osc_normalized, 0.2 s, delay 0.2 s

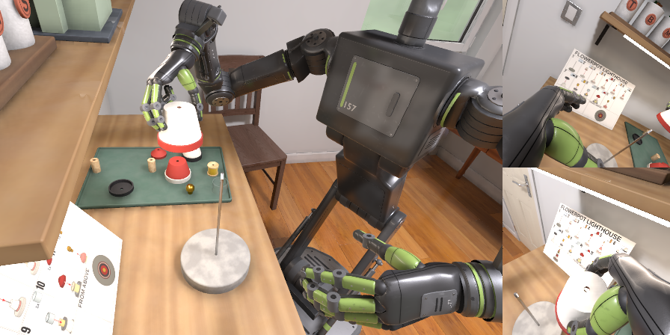R 500 -191 338, 0 49 -87, 100 -1 0, 69, tips 15 6 124, 24 88 125, 6 91 125, -10 42 56, -22 41 51. L 475 199 307, -1 -93 -38, -100 1 0, 96, tips 15 12 123, 21 -106 124, 4 -106 125, -13 -107 122, -28 -104 102. Base. Camera 756 286 625, -57 -57 -59, -76 64 12

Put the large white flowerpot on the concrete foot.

[-0.016, 0.285, 0.037, 0.008, -0.003, 0.064, -0.12, 0.000, 0.000, 0.000, 0.000, 0.000, 0.000, 0.000, 0.000, 0.000, 0.000, 0.000, 0.000, 0.000, 0.000, 0.000, 0.000, 0.003, -0.001, 0.000, 0.000, 0.000, -1.00, 0.000, 0.000, 0.000, 0.000, 0.000, 0.000, 0.000, 0.000, 0.000, 0.000, 0.000, 0.000, 0.000, 0.000, 0.000, 0.000, 0.000, 0.000]
